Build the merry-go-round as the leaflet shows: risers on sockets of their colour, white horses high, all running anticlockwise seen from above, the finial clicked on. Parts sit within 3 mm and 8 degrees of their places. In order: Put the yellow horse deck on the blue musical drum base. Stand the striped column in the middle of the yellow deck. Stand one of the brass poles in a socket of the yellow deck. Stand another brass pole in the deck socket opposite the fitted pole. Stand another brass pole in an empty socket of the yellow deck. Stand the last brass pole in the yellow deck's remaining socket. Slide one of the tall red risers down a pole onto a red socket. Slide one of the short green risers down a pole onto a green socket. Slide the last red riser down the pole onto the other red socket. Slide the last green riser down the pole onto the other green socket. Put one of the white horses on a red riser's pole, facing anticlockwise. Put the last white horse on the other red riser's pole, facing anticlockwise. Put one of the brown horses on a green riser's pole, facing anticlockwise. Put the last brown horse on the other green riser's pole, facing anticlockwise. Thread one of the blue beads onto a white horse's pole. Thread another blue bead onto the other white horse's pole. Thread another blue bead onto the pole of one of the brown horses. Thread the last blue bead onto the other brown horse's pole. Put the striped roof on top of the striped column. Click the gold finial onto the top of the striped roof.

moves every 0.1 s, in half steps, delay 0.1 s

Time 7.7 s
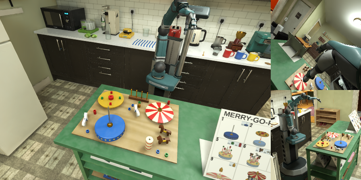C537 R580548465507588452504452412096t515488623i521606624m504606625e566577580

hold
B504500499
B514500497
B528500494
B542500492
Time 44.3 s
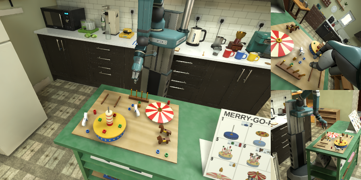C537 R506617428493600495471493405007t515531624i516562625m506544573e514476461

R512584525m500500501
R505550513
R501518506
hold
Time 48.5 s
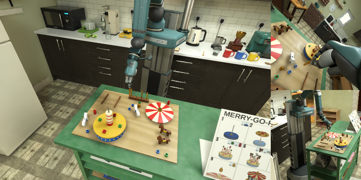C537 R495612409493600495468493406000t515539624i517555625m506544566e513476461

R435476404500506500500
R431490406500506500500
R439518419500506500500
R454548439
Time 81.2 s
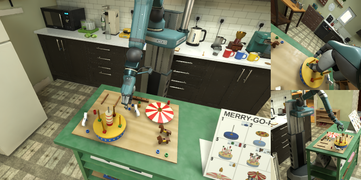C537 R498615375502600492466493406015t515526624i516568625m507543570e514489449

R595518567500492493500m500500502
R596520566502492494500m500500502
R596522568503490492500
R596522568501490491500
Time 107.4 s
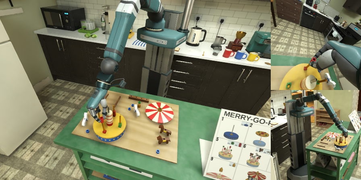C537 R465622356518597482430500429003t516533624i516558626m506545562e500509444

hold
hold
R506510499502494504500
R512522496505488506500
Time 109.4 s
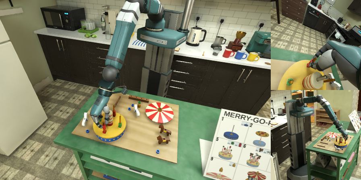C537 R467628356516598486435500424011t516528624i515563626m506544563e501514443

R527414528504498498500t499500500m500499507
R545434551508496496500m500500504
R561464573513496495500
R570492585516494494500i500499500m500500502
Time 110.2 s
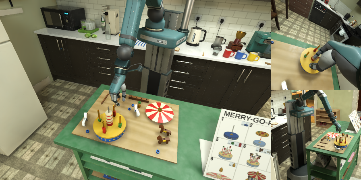C537 R488616382522598501440514421012t515528624i515566625m507543571e508489451

R564522595516496494500m500500502
R561526595516496494500m500500502
R556528594516496494500
R556532594516496494500
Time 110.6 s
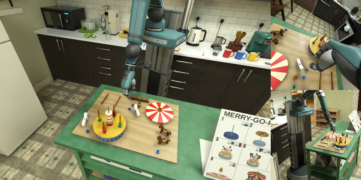C537 R500621402526596511443524422012t515528624i516566625m507543574e512484454

R553536592515494496500
R549550584512494496500
R546566575512496496500
R538580558511496495500
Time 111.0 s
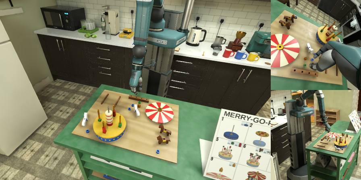C537 R511630420528594520446533422012t515528624i516566625m507543574e514484453

R526580540508496498500
R514554522
hold
R502502501500500500500
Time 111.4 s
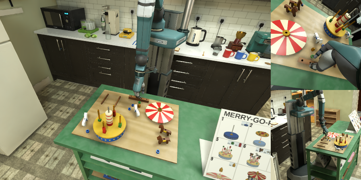C537 R515643428529592525449537423012t515528624i516566625m507543574e514496445

R500498500
R498502499t500498500i499502500
R498518496
R497534493i500502500
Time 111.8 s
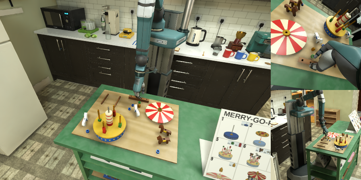C537 R515643427529592525449537423013t515527624i515566625m507543574e514496445

R499536494
R499526497
R500514500
hold
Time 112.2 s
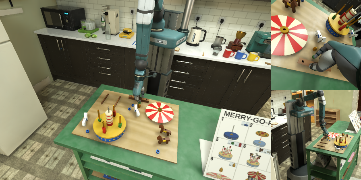C537 R515650426529592526449537423015t515526624i515568625m507543574e513502442

hold
R494500498500502500500
R485500497500504500500
R479500495500506500500
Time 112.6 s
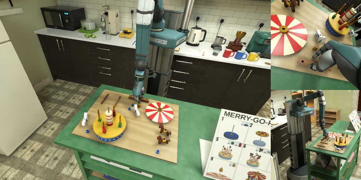C537 R515650426529592525448537423014t515526624i516567625m507543574e513503442

R476500496500506500500i499501501
R473500496500506500500
R472502495500508500500
R469502496500508500500i499504501
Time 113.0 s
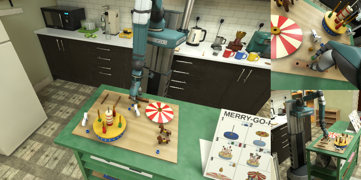C537 R510650425530592524445537425013t515526624i515565625m507543574e510503443

R467502495500508500500i499503500
R467500495500506500500i500500499
R469500496500506500500
R473498496500506500500
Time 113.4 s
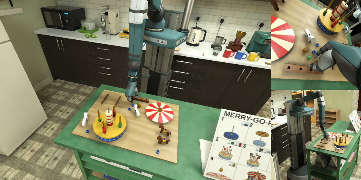C537 R504650424531592522441537429015t515526624i515568625m507543574e506503444

R475498495500506500500
R478500497500506500500
R482500498
R488498499500502500500
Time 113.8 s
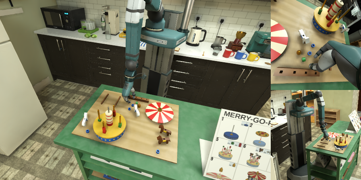C537 R499650423533592521438537431014t515526624i515568625m507543574e503504445

R494492498
R497484501
R500476500
R502470501
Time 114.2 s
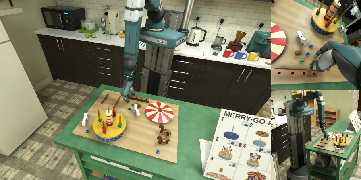C537 R498648423532592521437537431014t515526624i515568625m507543574e502502446

R502470501
R500480500
hold
R500500500
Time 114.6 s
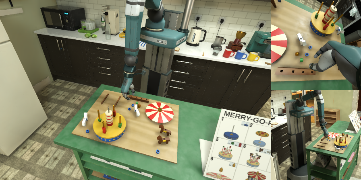C537 R498643423532592521438537431014t515526624i515568625m507543574e503497449

hold
R503498499500496500500
R513484499504476505500
R524468497506452509500
R528468495508434513500
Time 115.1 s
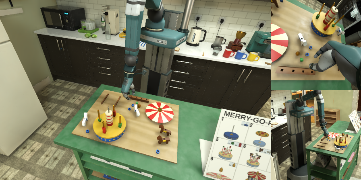C537 R499642423530592524442537428014t515526624i515568625m507543574e504496449

R526476494510428514500
R523484494510424514500
R522488493510424514500
R522490496509424516500
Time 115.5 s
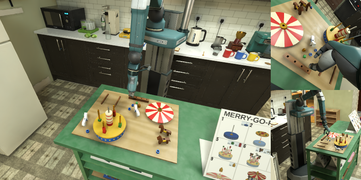C537 R503636423505592538479538410014t515526624i515568625m507543574e510491449

R521492498507424515500
R522496500508424513500
R519500501508424513500
R518504502508424513500
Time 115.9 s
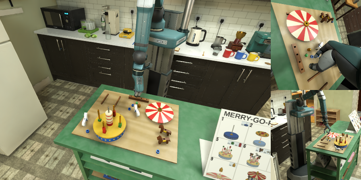C537 R506635422474589538524544413014t515526624i515568625m507543574e515490448

R517506504508424513500
R517508504507424515500
R514510505505424513500
R511514505505424513500
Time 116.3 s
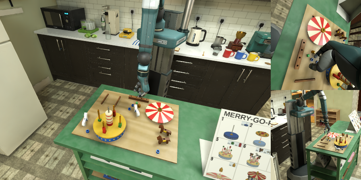C537 R508636422449584521560552439014t515526624i515568625m507543574e520490447

R507518507507424512500
R505528506507432512500
R504534505504446508500
R501524503502468504500
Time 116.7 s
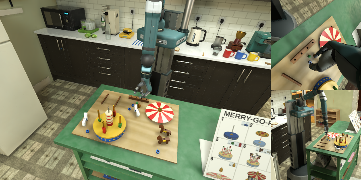C537 R510639422438578494577560478014t515526624i515568625m507543574e522494444

R499510502
hold
hold
R500516500
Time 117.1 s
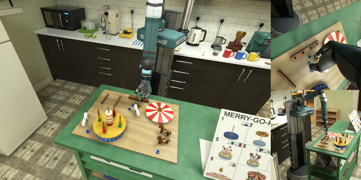C537 R510642422437577486578562490014t515526624i515568625m507543574e522497443

R500532500500500500500
R499534502
R499524502
R496512499500502500500
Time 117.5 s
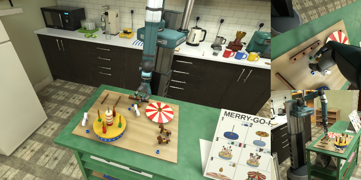C537 R510647422437577487578562490014t515526624i515568625m507543574e522501441

R491504499500504500500
R487498498500504500500
R486498500500504500500
R486496500500504500500
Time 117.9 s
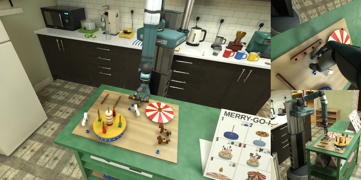C537 R508649422437577488578562488014t515526624i515568625m507543574e521503440

R488496499500504500500
R493494500
R500492500500500500500
R504480501
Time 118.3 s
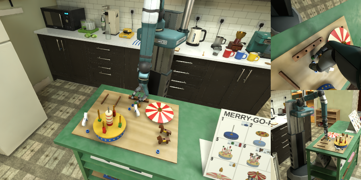C537 R506648422437577489578562487014t515526624i515568625m507543574e519502441

R506472502500498500500
R504478501
hold
hold
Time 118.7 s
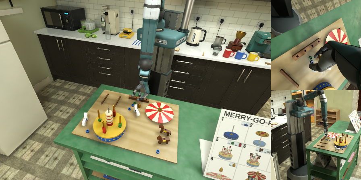C537 R507644422437577488578562487014t515526624i515568625m507543574e520498442

hold
R498516499499494502500
R499532497499490502500
R499536497502490501500
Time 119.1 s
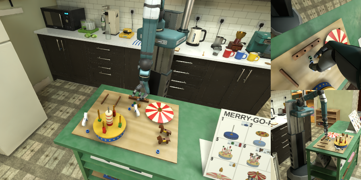C537 R507645422437577488578562488014t515526624i515568625m507543574e520499442

R498526499502496501500
R493514500500502500500
R487506501
R483502500500504500500
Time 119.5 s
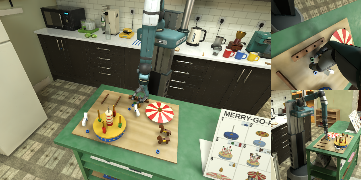C537 R506650421437576486578562491014t515526624i515568625m507543574e519504440

R483500500500506500500
R483500500500506500500
R482500502500504500500
R482500502500504500500
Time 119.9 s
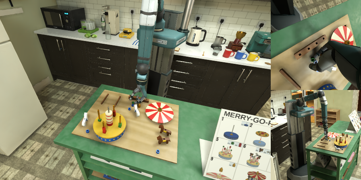C537 R503651421437576488577562488014t515526624i515568625m507543574e517504440

R481500499500506500500
R481500499500506500500
R483498500
R490496500
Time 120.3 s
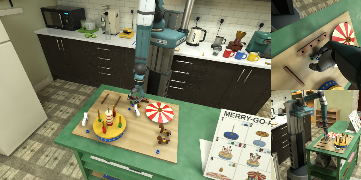C537 R499651422436576490577562486014t515526624i515568625m507543574e514505441

R500492500
R506482502
R507472500
R504478501
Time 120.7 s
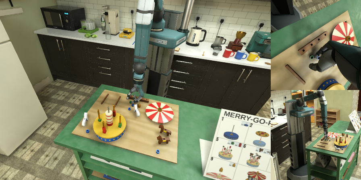C537 R498649422436576490577562485014t515526624i515568625m507543574e513503442

hold
hold
R498500499
R500496500500502500500
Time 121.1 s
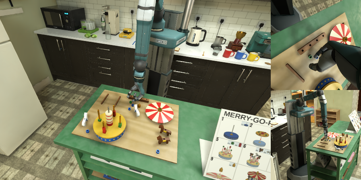C537 R499646422436576490577562485014t515526624i515568625m507543574e514501443

R501482498494516498500
R504470498489536495500
R502472497484556491500
R499482494481570489500
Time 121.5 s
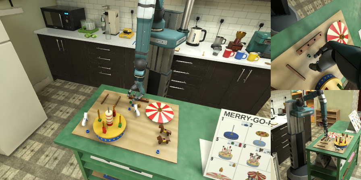C537 R499643422436577495575561474014t515526624i515568625m507543574e515498444

R496488495479576485500
R495490497477578484500
R494492498475576483500
R493494500475576480500
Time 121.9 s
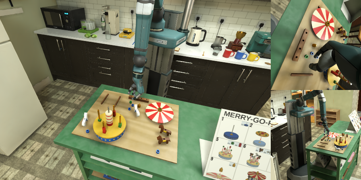C537 R499640421447583514555547431014t515526624i515568625m507543574e513495446

R491494499475576480500
R491496503474574477500
R488498504473574476500
R489500505472574474500
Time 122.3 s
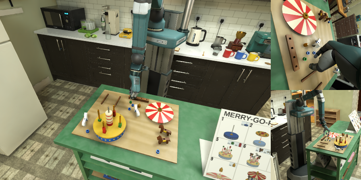C537 R498639422470593521515527405014t515526624i515568625m507543574e510494447

R489502505470572472500
R490506508470570472500
R490508508467570470500
R491512506467568470500
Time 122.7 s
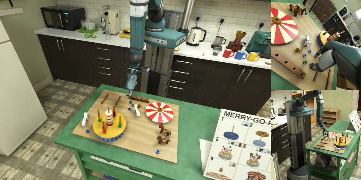C537 R497640422497599510469509405014t515526624i515568625m507543574e505497448

R493520507469560471500
R495526507474548475500
R498520503483528486500
R499508502
